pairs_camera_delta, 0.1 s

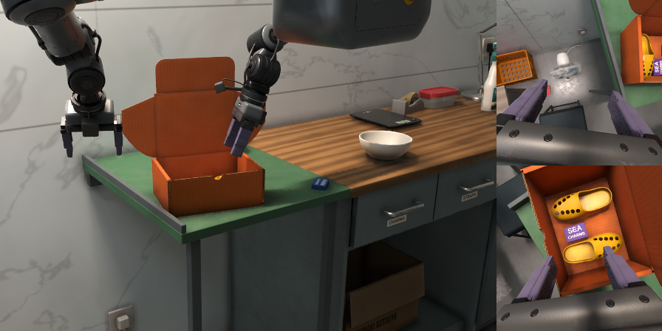R -37 -48 1510, -36 91 22, -24 -32 92, 72. L -338 -38 1293, -10 69 72, 98 -5 18, 94. Base. Camera 587, 1 -95 -32

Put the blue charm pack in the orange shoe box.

R: position x=+47 y=-3 z=+20 rotation rx=-0.5 ry=+5.3 rz=+1.5 grip=+10 | L: position x=+0 y=+0 z=+0 | base forward=+0 left=+0 turn_left=+0.0
